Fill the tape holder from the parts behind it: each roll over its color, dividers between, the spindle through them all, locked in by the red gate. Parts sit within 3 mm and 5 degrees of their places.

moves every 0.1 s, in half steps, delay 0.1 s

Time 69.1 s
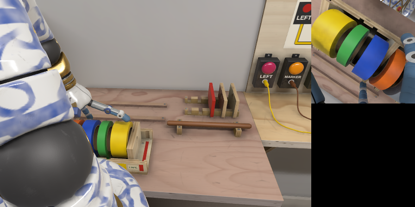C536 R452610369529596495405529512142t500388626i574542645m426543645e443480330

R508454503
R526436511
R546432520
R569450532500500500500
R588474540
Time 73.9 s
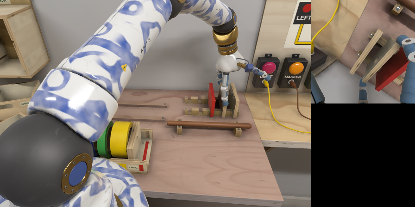C536 R565612421526596496404526511142t500388626i568538646m433538646e502521364

Ri487496503m510497503
Ri486497504m512497504
Ri486499504m514498504
R500496500
R500480500
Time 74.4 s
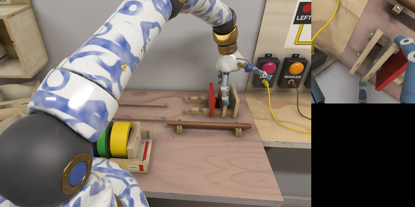C536 R565612421526596496404526511142t500388626i565536647m433537646e502521364

R500458500
R499432496
R498412487
R491410463
R481420443
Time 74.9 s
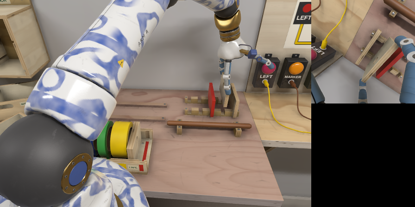C536 R565598420526596497404526511142t500388626i566537647m433537647e500513360

R458438435e453414452
R435456436
R415474444
R406488453
R402496459
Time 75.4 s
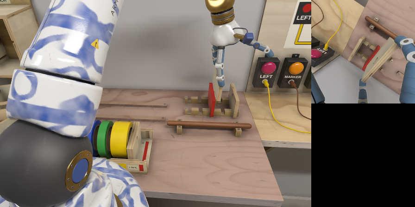C536 R551583404527596497404527511142t500388626i566537647m433537647e487490347

R398498459
R398498459
R398496459
R400496460
R399498462
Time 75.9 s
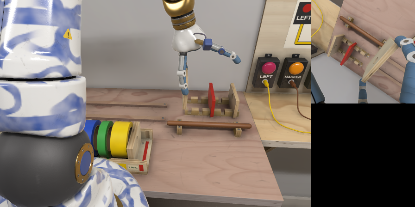C536 R524581392527596497404527511142t500388626i566537647m433537647e473478334

R397498461
R398498459
R400498460498500499500
R399496462
R399496462
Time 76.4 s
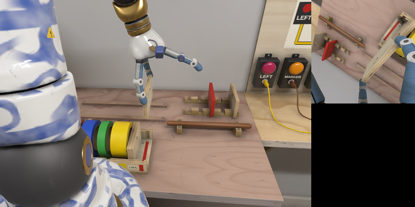C536 R497581382528596497405528510142t500388626i566537647m433537647e465472319

R398498459
R401502460
R408508460
R428512469
R453512478
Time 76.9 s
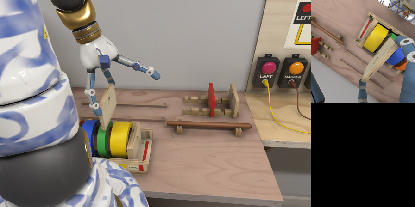C536 R470581371529596497405529510142t500388626i566537647m433537647e462470309

R476506490
hold
R498500499
hold
R500504500
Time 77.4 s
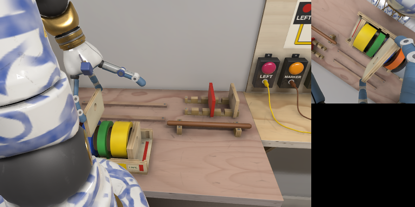C536 R464582368528596496405529510142t500388626i566537647m433537647e461470309

R500520500498500499500
R498538499497500497500
R498558499
R500568500
R500562500
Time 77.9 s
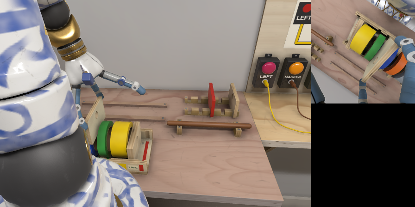C536 R464590368530595494405530510142t500388626i566537647m433537647e458472316

R500552500e477516537
R500544500502500501500
R498542499
R500538500
R500534500
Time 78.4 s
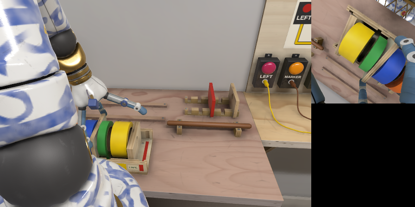C536 R464605367530595495405530510142t500388626i566537647m433537647e452476327

R500520500
hold
hold
hold
hold
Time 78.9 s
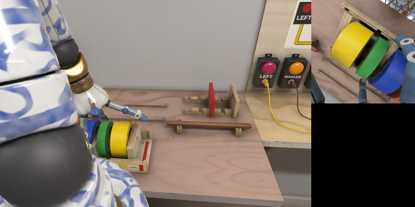C536 R464610367530595495405530510142t500388626i566537647m434537647e451478331

Ri505503499m495503499
Ri504502500m496502500
Rm497502500
Ri503502500m496502500
Ri505503499m495503499
Ri504503499m497503499
Rm499502499
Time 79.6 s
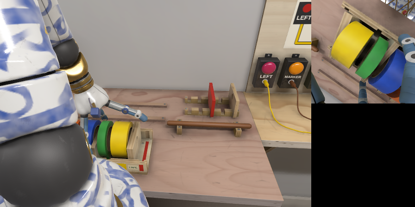C536 R464610367530595495405530510142t500388626i572541646m427541646e451478331

hold
hold
hold
hold
hold
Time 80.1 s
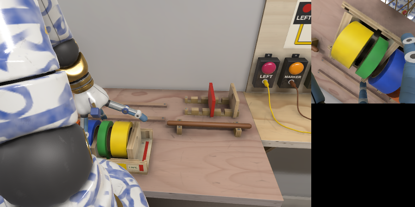C536 R464610367530595495405530510142t500388626i575543645m426543645e451478331

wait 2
R502478501
R506454502
R524436510
R544430521
R568448531
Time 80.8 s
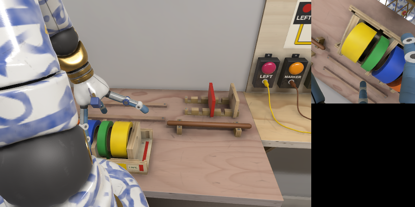C536 R466601369529595495405530510142t500388626i575543645m426543645e455475324

R586472540
R595490545
R597498545
R597500545502500501500
R597500545
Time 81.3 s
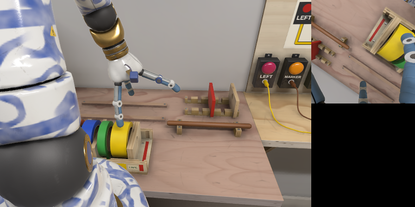C536 R488593379528596494405529510142t500388626i575543645m426543645e462475326

R595500545
R595500545
R595502545
R595502545
R595500545
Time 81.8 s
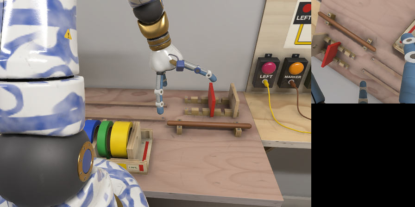C536 R514594391527596495404528510142t500388626i575543645m426543645e472481337

R595500545
R595502545
R595502545502500501500
R594502547
R596502547
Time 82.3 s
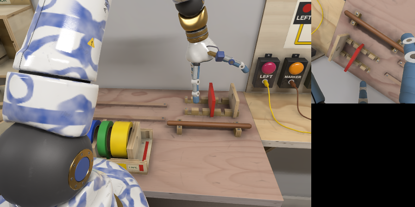C536 R540594403526596495404527511142t500388626i575543645m426543645e486491348

R594504547
R591510543
R589520543
R580530540
R559532531
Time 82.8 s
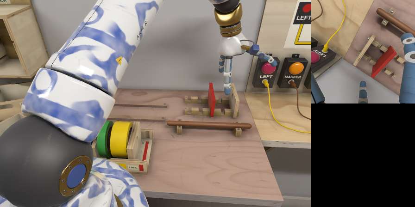C536 R566596415526596495404526511142t500388626i575543645m426543645e502510357

R535526520503500499500
R518514510
hold
hold
hold
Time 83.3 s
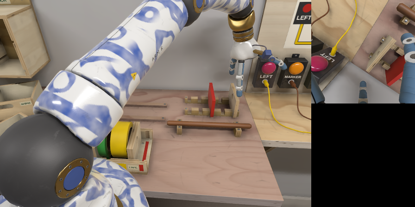C536 R575601420526597496404526511142t500388626i575543645m426543645e509523360

hold
hold
R499500502
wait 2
R500500500
hold
R500504500
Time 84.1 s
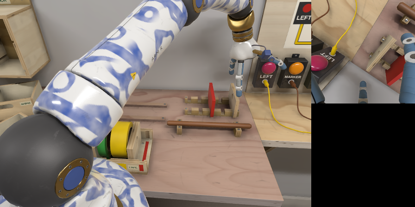C536 R575601420526596496404526511142t500388626i575543645m426543645e509523360

R501522498
R501542498
R501546498
R498542499
R498524499
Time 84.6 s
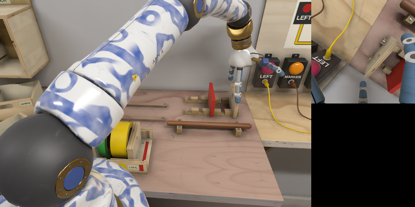C536 R575609420526596496404526511142t500388626i575543645m426543645e510526361

R500508500
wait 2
Ri497499500m504498501
Ri498499500
Ri498499500
Ri496498500m504498500
Ri495497501m504498500
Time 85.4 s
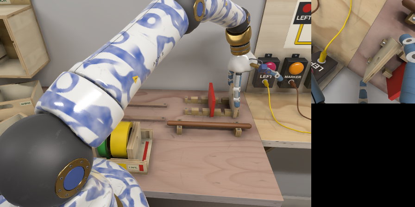C536 R575612420526596496404526511142t500388626i572542646m430541646e510527361

Ri495497501m505497500
Ri495497501
Ri494497501m506497501
Ri493498501m507497502
Ri492498501m510497502
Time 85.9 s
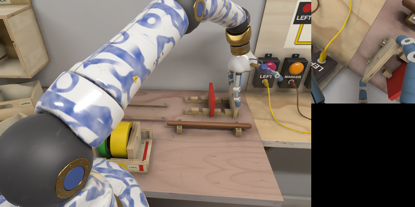C536 R575612420526596496404526511142t500388626i567538646m433538646e510527361

Ri490498501m511497503
Ri488498502m513498503
R500496500i486498502m514499503
R500480500
R498460499
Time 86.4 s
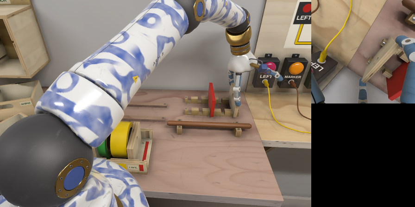C536 R575612420526596496404526511142t500388626i567537645m434537646e510527361

R496434494
R489418488e481448487
R473420468
R455436445
R443448432
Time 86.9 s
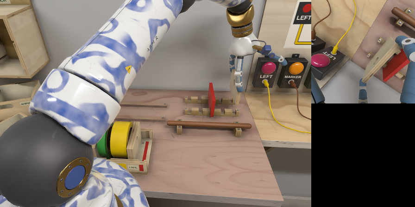C536 R572595416527596497404527511142t500388626i566537645m434537646e505513358

R435458430
R427466435
R419472441
R410482448
R405490455
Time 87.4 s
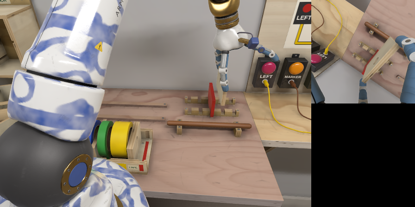C536 R554584399527596497404527511142t500388626i566537645m434537646e490489343

R401494460
R403496463
R402496465
R398498464
R398498464
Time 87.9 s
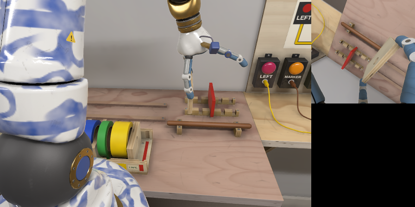C536 R527582388527596497404528511142t500388626i566537645m434537646e476477330

R400496464
R400496464
R400496464
R400496464
R400498464
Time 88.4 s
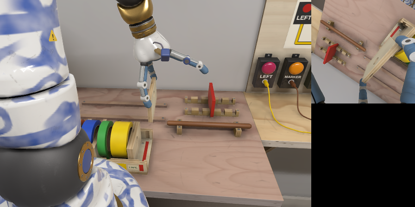C536 R500581378528596496405528511142t500388626i566537645m434537646e467472316

R405502464
R411506464
R432510471
R454510480
R476506490
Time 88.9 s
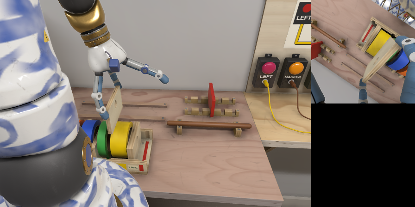C536 R476581368528596496405528511142t500388626i566537645m434537646e464470307

hold
R500500500
hold
R500504500
R501520498
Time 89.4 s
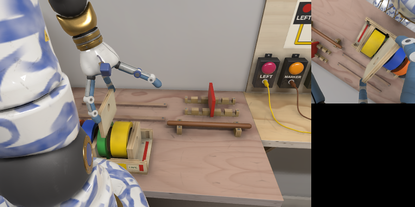C536 R473582367527596496405528511142t500388626i566537645m434537646e463470307

R501540498502500501500
R500558500
R500568500
R500562500
R500550500
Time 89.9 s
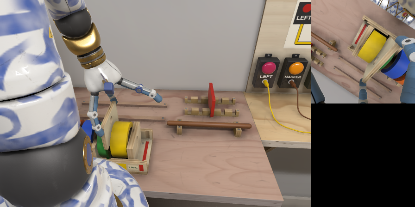C536 R473595366527596496405528511142t500388626i566537645m434537646e462472317

R500544500
R500544500
R498540499
R498534499
R500518500e486508516
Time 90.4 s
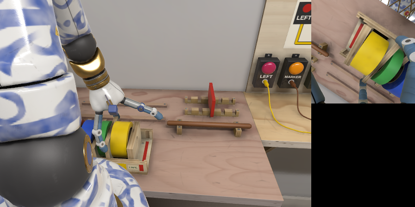C536 R473608366527596496405528511142t500388626i566537645m434537646e460476329

Re491502503
hold
hold
Ri505503500m495503500
Ri504502500m496502500
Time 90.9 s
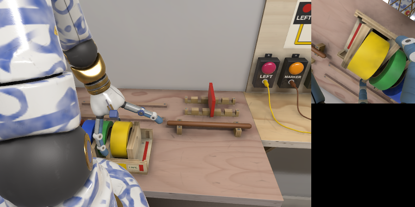C536 R473610366527596496404527511142t500388626i566537645m434537646e458477331

hold
Ri504502500m495503499
Rm495503498
Ri503503500m496503499
hold
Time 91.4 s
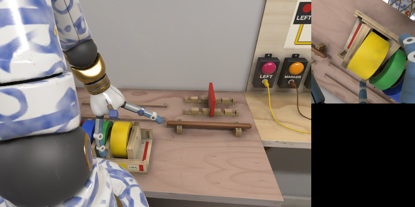C536 R473610366527596496404527511142t500388626i573541645m427541646e458477331

hold
hold
R501478498t500534521i492495502m508495502
R504454499t500541521i487493502m513492502
R520438505t500536516i487493501m513493501
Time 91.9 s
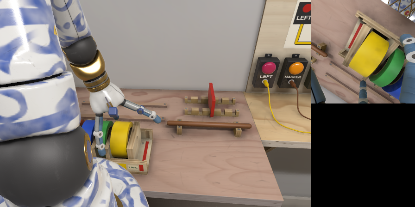C536 R473607366527596496404527511142t500404638i570540646m429541646e459476329

R535434510500496500500i490494500m510495500
R537454508497484501500t500506500i491495499m509495499
R535476508497470503500t500503500i491494500m509495500
R537492508497464503500t500503500i490494500m510494500
R546496509497464503500t500505500i489494500m510494500
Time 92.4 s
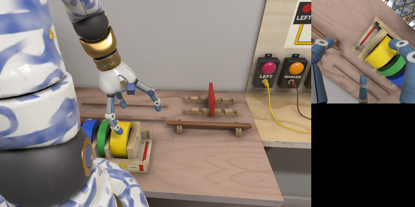C536 R482595369525597500403525495112t500431647i553531647m446531647e464472317

R552498509497466503500t500507500i490494500m510494500
R558500511497464503500t500510500i490494500m510494500
R559502512497464503500t500511500i490494500m510494500
R559502514497464503500t500510500i490494500m510494500
R557502513497464503500t500510500i489494500m510494500
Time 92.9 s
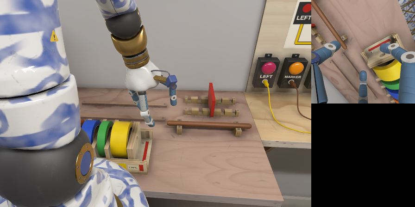C536 R497595372520598504409520463081t500444647i539522647m461523647e469472317

R558504511497464503500t500509500i489494500m511494500
R557506513497464501500t500510500i495498500m506497500
R554508514497462501500t500512500i495497500m505497500
R552510513497464503500t500512500m503498500
R556514515497464503500t500512500
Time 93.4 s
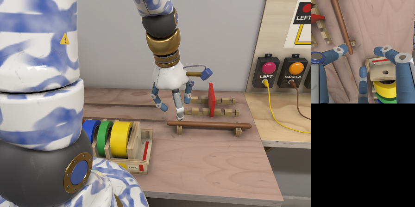C536 R512597375514599507427515433054t500460647i528516647m472516647e477474321

R562520517497464503500t500507498i490494497m511494497e559520520
R565526520497464503500t500502500i499500500m501500500e578528514
R565530520497464503500t500502500i501501500e601536500
R563534521497464503500e616546487
R563536521499464504500e625560475
